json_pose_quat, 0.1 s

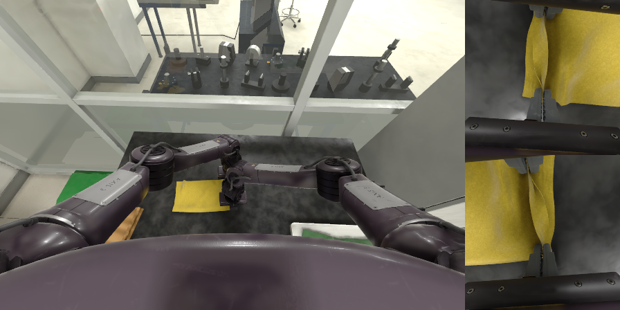R 356 -1 815, 0 0 -100, 7 -100 0, 2. L 474 14 818, 0 4 -100, -7 100 4, 3. Base. Head 0 58. Camera 125 -1 1622, 53 0 -85, 0 -100 0
{"right": {"position": [0.356, -0.001, 0.815], "rotation": [0.002, -0.999, -0.037, -0.001], "gripper": 0.002}, "left": {"position": [0.474, 0.014, 0.818], "rotation": [0.001, 0.035, -0.999, -0.020], "gripper": 0.003}, "base": [0.000, 0.000, 0.000], "head": [0.000, 1.011]}

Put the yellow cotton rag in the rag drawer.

{"right": {"position": [0.356, -0.002, 0.812], "rotation": [0.003, -0.999, -0.037, 0.000], "gripper": 0.001}, "left": {"position": [0.473, 0.011, 0.818], "rotation": [0.002, 0.035, -0.999, -0.015], "gripper": 0.032}}
